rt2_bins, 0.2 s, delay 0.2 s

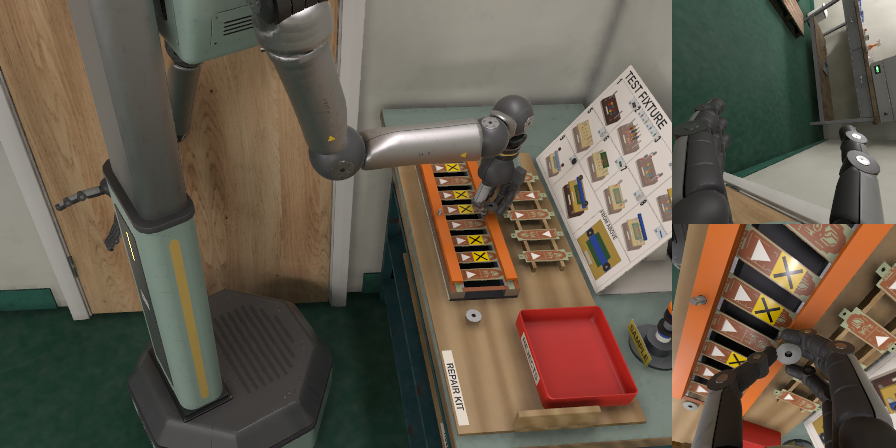R 500 -329 851, 0 -1 -100, 99 16 -1, 23, tips 0 -16 144, 23 6 143, 0 25 147, -23 7 143. L -218 254 655, -87 -17 -47, -50 39 77, 126, tips 0 76 145, 23 -74 147, 0 -74 147, -23 -74 147. Base. Camera -353 -1021 1845, 39 58 -71, 85 -53 3

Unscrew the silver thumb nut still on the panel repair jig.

0 129 127 129 129 128 219 239 128 128 128 128 128 128 128 127 128 128 128 128 128 128 128 128 128 128 0 128 128 128 128 128 128 128 128 128 128 128 128 128 128 128
